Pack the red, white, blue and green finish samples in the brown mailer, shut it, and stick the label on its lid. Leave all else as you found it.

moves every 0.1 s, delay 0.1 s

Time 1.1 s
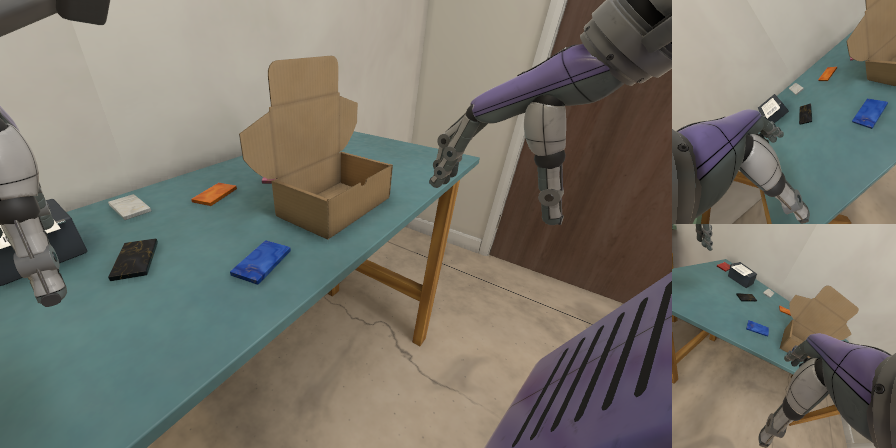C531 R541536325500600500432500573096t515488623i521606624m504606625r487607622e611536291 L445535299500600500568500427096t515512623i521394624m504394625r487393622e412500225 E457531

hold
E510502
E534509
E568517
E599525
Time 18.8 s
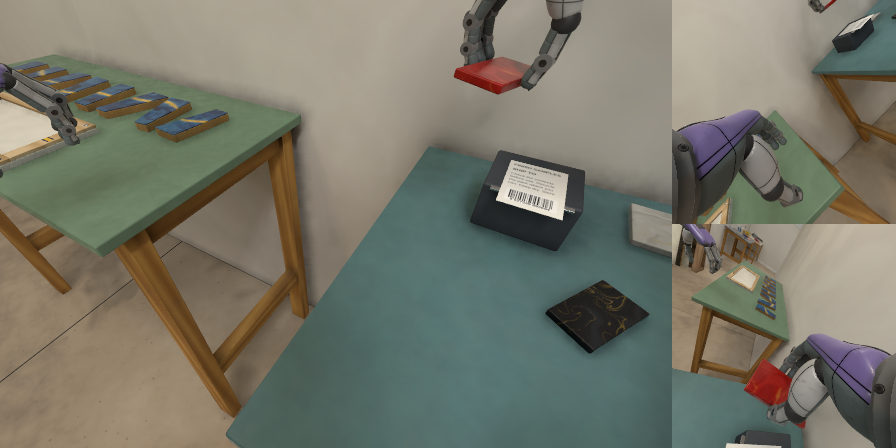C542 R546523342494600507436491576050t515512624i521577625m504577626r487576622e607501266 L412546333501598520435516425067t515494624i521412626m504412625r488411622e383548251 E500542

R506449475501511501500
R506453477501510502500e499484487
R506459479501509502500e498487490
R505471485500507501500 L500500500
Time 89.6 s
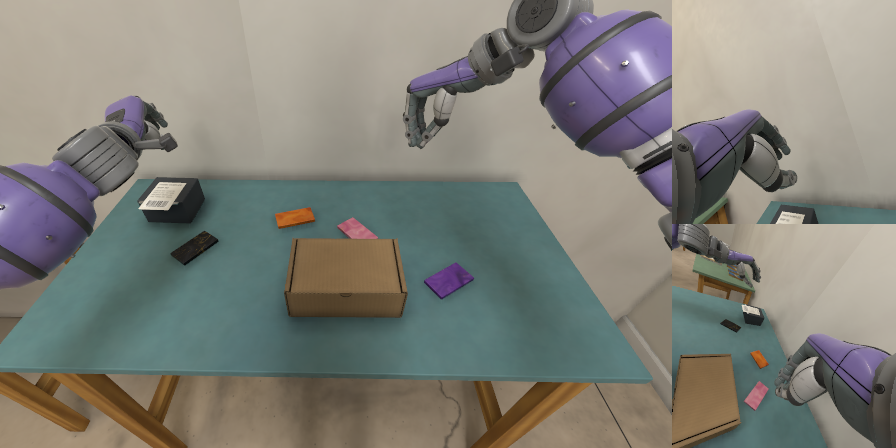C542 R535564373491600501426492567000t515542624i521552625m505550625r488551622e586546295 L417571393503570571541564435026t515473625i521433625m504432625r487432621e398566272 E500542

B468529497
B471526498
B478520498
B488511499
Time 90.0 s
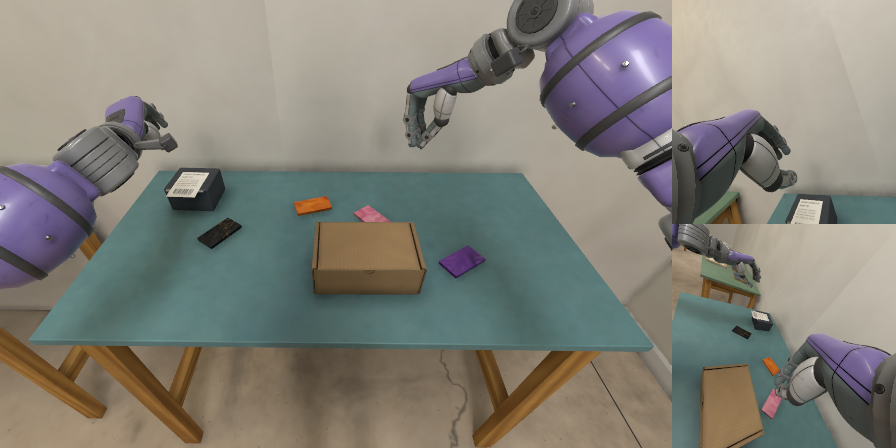C542 R535563373491600502426492567000t515542623i521552625m504549625r488551622e588546297 L417570393503570572542564436026t515473625i521433625m504432625r487432621e399566274 E500542

hold
hold
hold
hold
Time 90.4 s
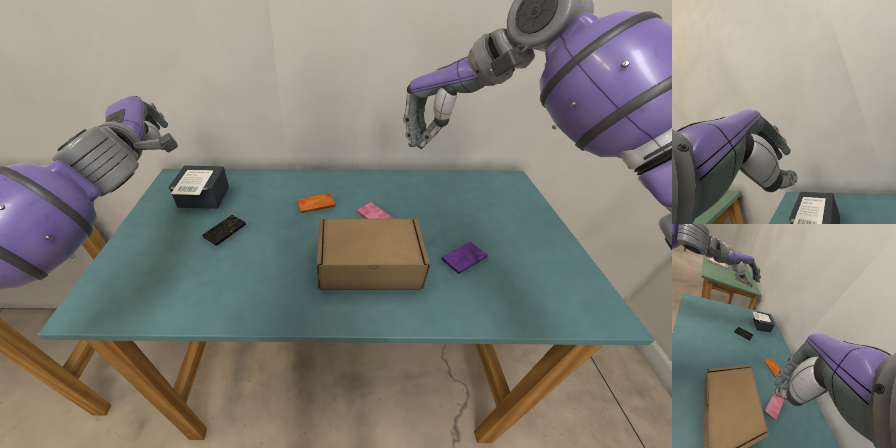C542 R535563373491600502426492567000t515542623i521552625m504549625r488551622e587546296 L417571393503570571542564436026t515473625i521433625m504432625r487432621e399566273 E500542

hold
hold
hold
hold
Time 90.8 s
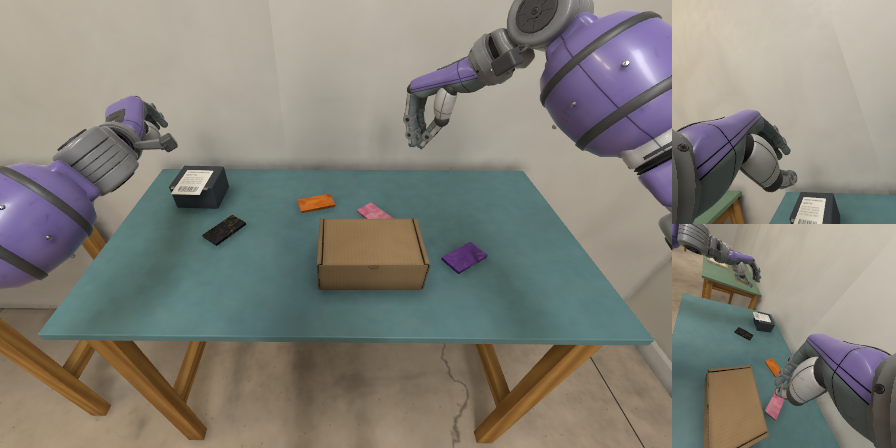C542 R535563373491600502426492567000t515542623i521552625m504549625r488551622e587546296 L417570393503570572542564436026t515473625i521433625m504432625r487432621e399566274 E500542

hold
hold
R500503500 L500503500
R500510501499500500500e499512503 L500511501499500500500e504514501
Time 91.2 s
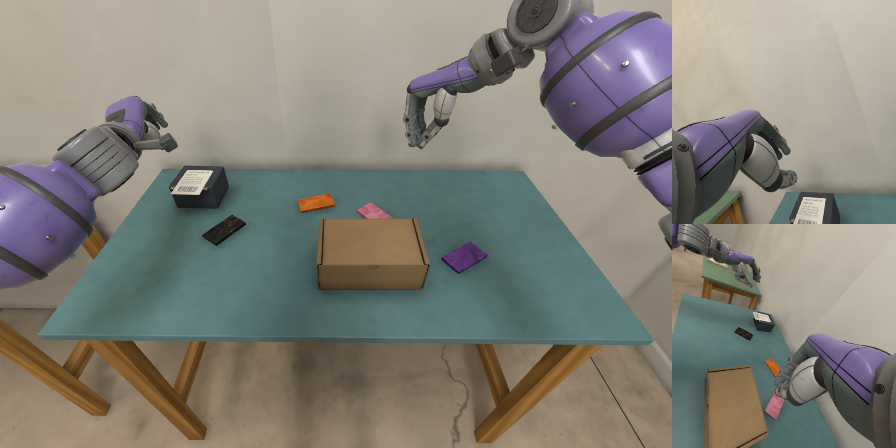C542 R535563373491600502426492567000t515542623i521552625m504549625r488551622e587546296 L417570393503570572542564436026t515473625i521433625m504432625r487432621e399566273 E500542

R500518502498500500500e501523507 L500519501498500500500e505528502
R500525501e504532510 L501526501e503537503
R500524500e506536509 L500525500500500500500e503540503
R500526499500500500500e505537508 L500526499e505542502
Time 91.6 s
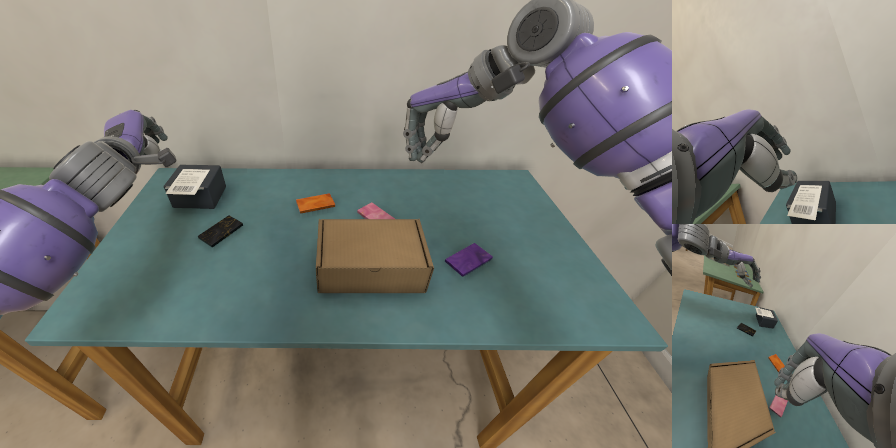C542 R535567367491600500426493567000t515542623i521552625m504549625r488551622e588549292 L417575387503572570542562434026t515473625i521433625m504432625r487432621e401571268 E500542

R500523500e504533508 L500522500e504538502
R500521500e503531507 L500521500e503535503
R500520500e503530507 L500519500e503533503
R500518500e502528506 L500517500e503531503
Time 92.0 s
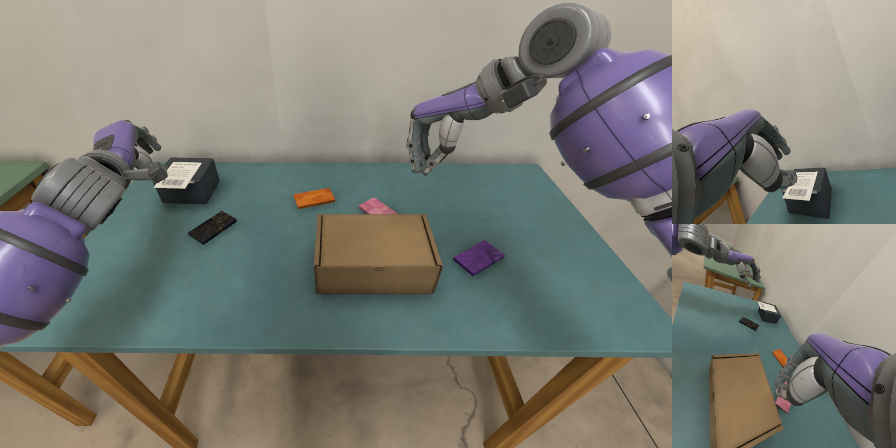C542 R535567359491600500426494567000t515542623i521552625m504549625r488551622e590554288 L417575379503572570542563434026t515473625i521433625m504432625r487432621e402577261 E500542

R500516500e502525506 L500516500e502529503
R500517499e502525505 L500517500e503529503
R500518499e501526505 L500518500e504529503
R500519500501500500500e501526504 L500519500501500500500e504530502
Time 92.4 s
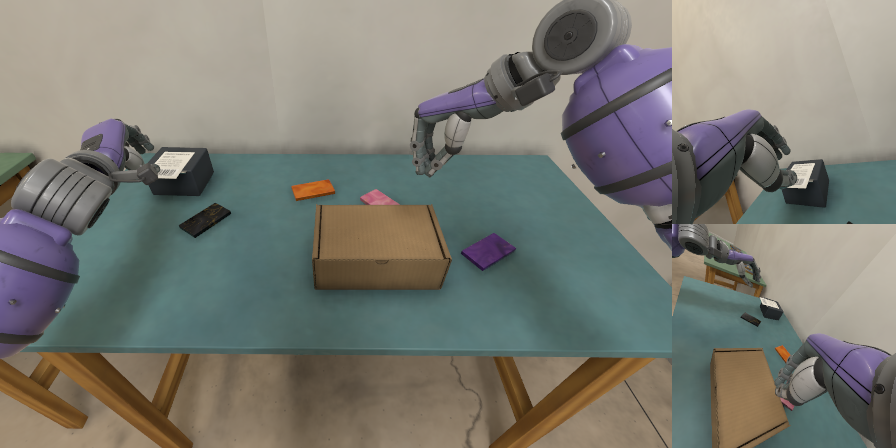C542 R535565355491600500426493567000t515542623i521552625m504549625r488551622e591556286 L417573375503571570542563434026t515473625i521433625m504432625r487432621e404581258 E500542

R500518500e501524504 L500517500e504528502
R500517500e500524504 L500518500e505528503
R500517500e500523504 L500517500e506527503
R500518500e500523503 L500518500e506528503
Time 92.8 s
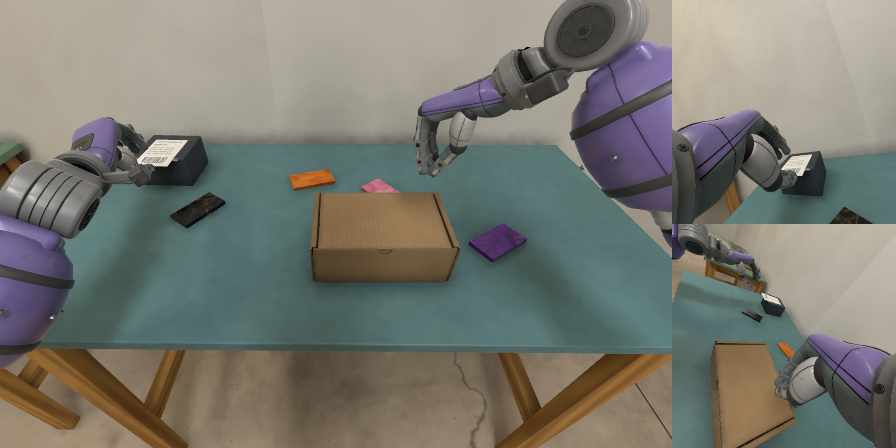C542 R535563351491600501426493567000t515542623i521552625m504549625r488551622e591557284 L417570372503571571542563435026t515473625i521433625m504432625r487432621e405583255 E500542

R500518500e500523503 L500517500501500500500e507528503
R500518500501500500500e500524503 L500517500e508529503
R500515500e499522504 L500515500e508527504
R500510500e499516503 L500510500e509522504
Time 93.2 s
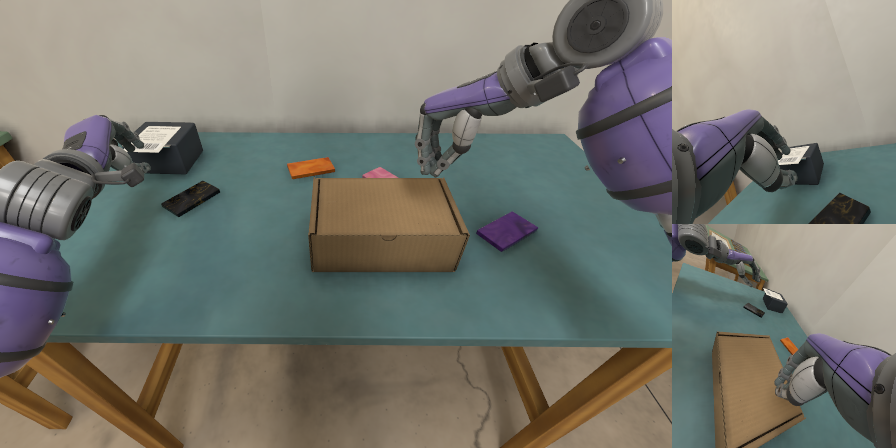C542 R535561349491600501426492567000t515542623i521552625m504549625r488551622e591558283 L417568369503570571542564435026t515473625i521433625m504432625r487432621e408586254 E500542

Re499507502 L500503500501500500500e509513503
L500500500e506505501
hold
hold
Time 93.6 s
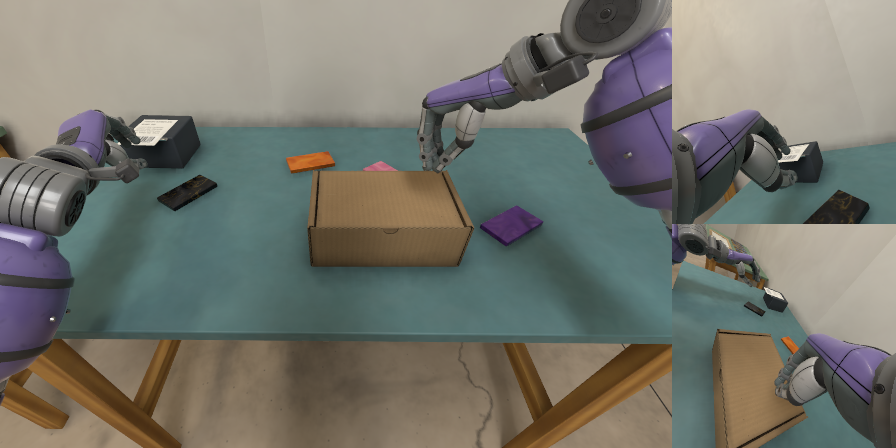C542 R535559348491600502426492567000t515542623i521552625m504549625r488551622e590557283 L417566368503570572542564436026t515473625i521433625m504432625r487432621e411588254 E500542

hold
L497501503502502503500
L492499507504504506500
L483498513508508511500
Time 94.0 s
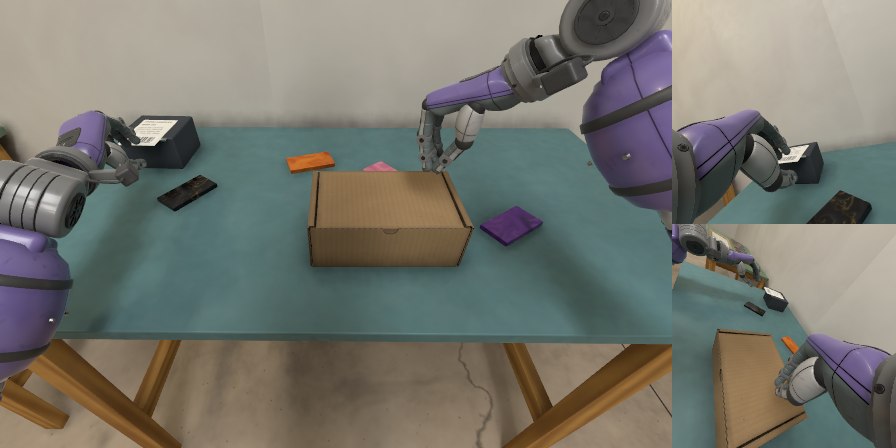C542 R535559348491600502426492567000t515542623i521552625m504549625r488551622e590557283 L416566369502568573538567436026t515473625i521433625m504432625r487432621e411588254 E500542

L477497518511512515500
L474497520513513517500
L474496519513513517500
R500500500 L480498514510510513500
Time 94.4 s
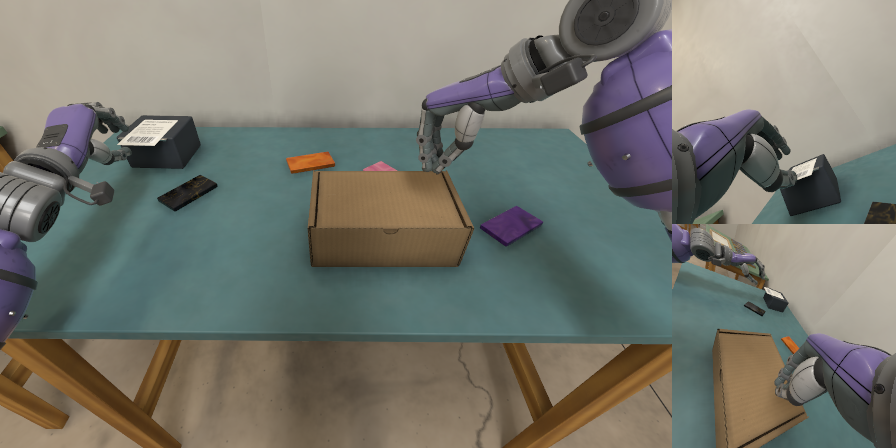C542 R535559348491600502426492567000t515542623i521552625m504549625r488551622e591557283 L407564377501557582512582444026t515473625i521433625m504432625r487432621e402581253 E500542

L485498509506506508500
L493499504503503504500
hold
L500501500
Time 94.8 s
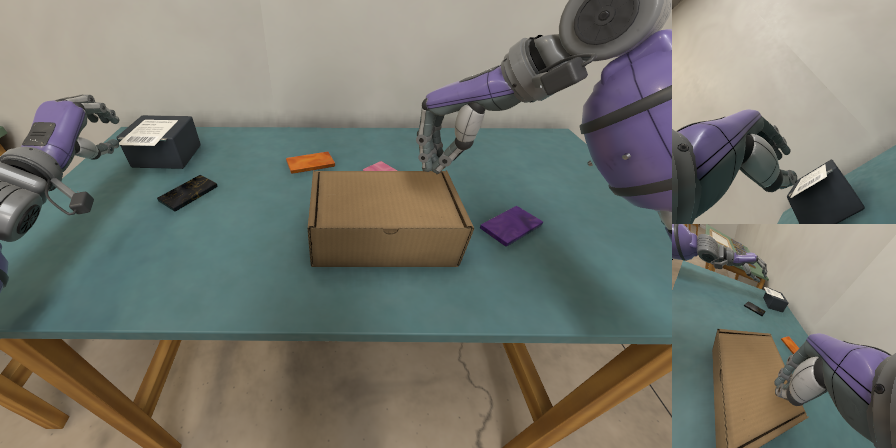C542 R535559348491600502426492567000t515542623i521552625m504549625r488551622e590557283 L402563380502550587498587450026t515473625i521433625m504432625r487432621e395572254 E500542

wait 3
L500505502
L500510504
L500517507
L500521510
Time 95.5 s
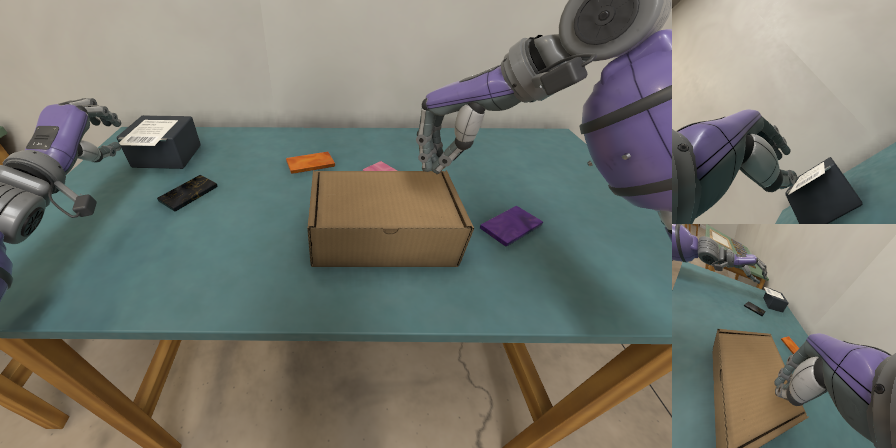C542 R535559348491600502426492567000t515542623i521552625m504549625r488551622e590557283 L401565381502550587498587450026t515473625i521433625m504432625r487432621e396573254 E500542

L500519513500501499500
L501514515
L500508515
L501505515t500496500i500503500m500503500r500502500
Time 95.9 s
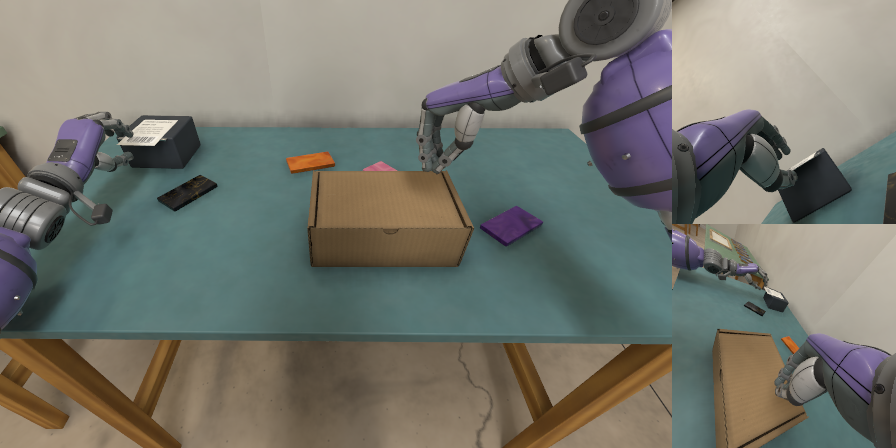C542 R535559348491600502426492567000t515542623i521552625m504549625r488551622e590557283 L402573386504550587499587450026t515473625i521433625m504432625r487432621e400573259 E500542

L501503514t500494500i500505500m500505500r500504500
L501502511t500494500i500505500
L500501506t499495500i500505500m500505500r500504500
L499500502t499495500i500505500m500505500r500504500
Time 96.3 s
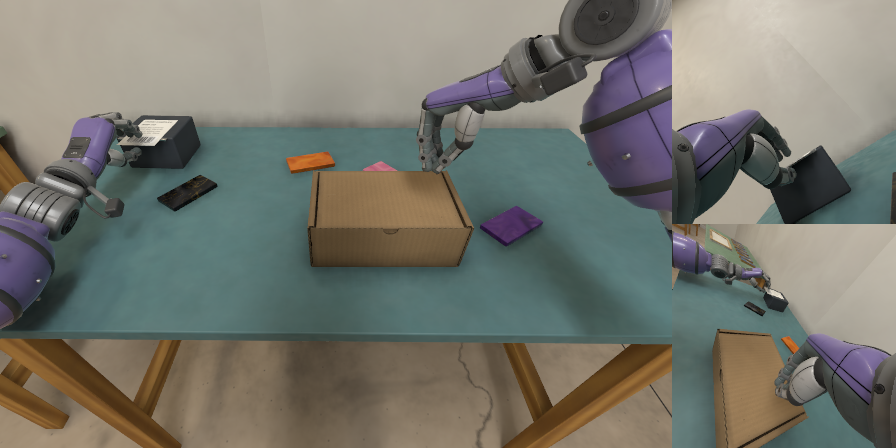C542 R535559348491600502426492567000t515542623i521552625m504549625r488551622e590557283 L402575392504550587499587450016t516468625i521437625m504436625r487435621e403571265 E500542

Lt500495500i500505500m500505500r500504500
Lt500495500i500506500m500505500r500504500
Lt500495500i500506500m500505500r500504500
Lt500495500i500506500m500505500r500504500
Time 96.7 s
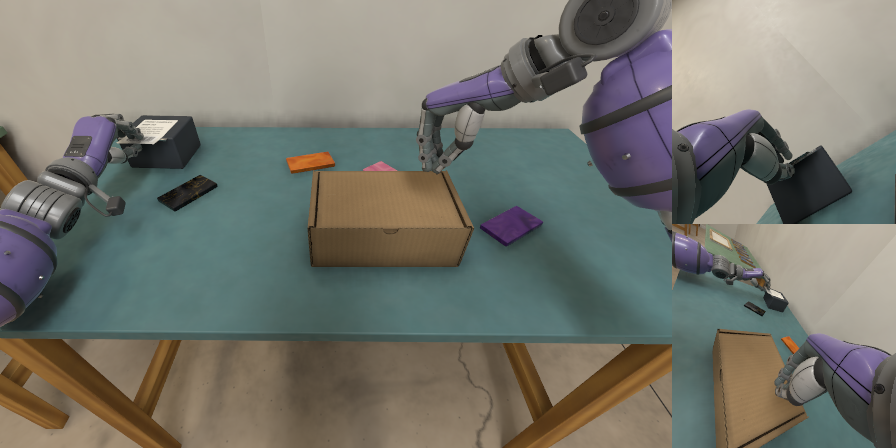C542 R535559348491600502426492567000t515542623i521552625m504549625r488551622e590557283 L402574393504550587499587450005t515463625i521443626m504442625r487440621e403571266 E500542

R503500504500498499500 Lt500495500i500505500m500505500r500504500
R506500510500495498500 L500499499t500495498i499503498m500501499r500507500
R510499517500491496500 L500495497t501488495i499507497m500502498r500508500
R513499523500488494500 L500488493t502482492i499510495m500503497
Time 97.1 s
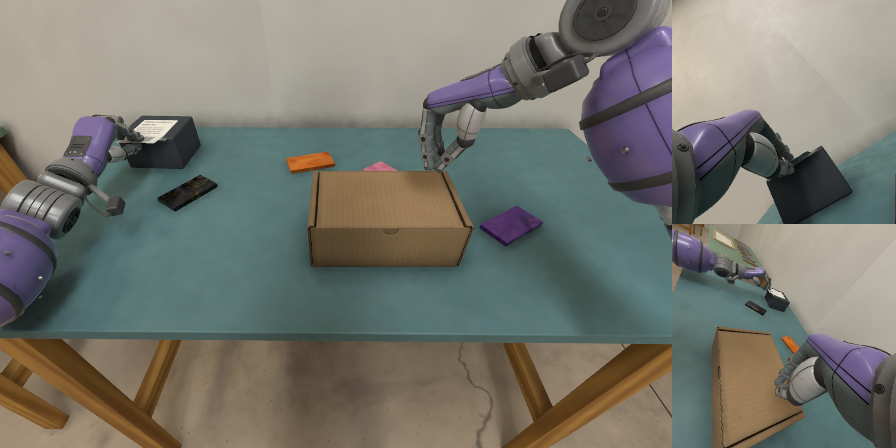C542 R536559349492600502425493565000t515542623i521552625m504549625r488551622e590556284 L402574393504550587499587450000t515461626i522446627m504446626r487444621e403571266 E500542

R512498519500490494500 L499479487t502482493i499511496m500505498r501502499
R508498513500493496500 L500474485t502485494i499511495r501503499
R505500506 L503473484m500505498
L508473483
